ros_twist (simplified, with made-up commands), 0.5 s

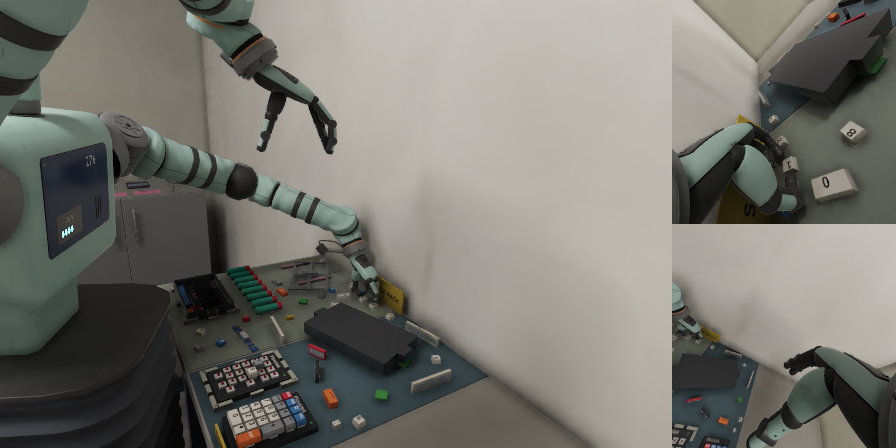R 405 5 1225, 0 0 -100, 100 0 0, 81, tips 13 -10 103, 18 89 104, 3 90 105. L 583 297 804, 0 0 -100, -57 82 0, 14, tips 14 -21 91, 14 -58 92, 5 -37 62. Base. Camera 390 -612 1297, 12 95 -30, 99 -12 2

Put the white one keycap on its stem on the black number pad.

right_twist: {linear: {x: 0.000, y: -0.001, z: 0.000}, angular: {x: 0.00, y: 0.00, z: 0.00}}
right_gripper: {position: 0.081}
right_thumb: {thumb_x: 0.000, thumb_y: 0.000, thumb_z: 0.000}
right_index: {index_x: 0.000, index_y: 0.000, index_z: 0.000}
right_middle: {middle_x: 0.000, middle_y: 0.000, middle_z: 0.000}
left_twist: {linear: {x: 0.000, y: -0.003, z: -0.003}, angular: {x: -0.01, y: 0.00, z: -0.02}}
left_gripper: {position: 0.005}
left_thumb: {thumb_x: 0.002, thumb_y: -0.007, thumb_z: 0.000}
left_index: {index_x: 0.002, index_y: 0.012, index_z: -0.001}
left_middle: {middle_x: 0.000, middle_y: 0.000, middle_z: 0.000}
cmd_vel: {linear: {x: 0.000, y: 0.000}, angular: {z: 0.000}}
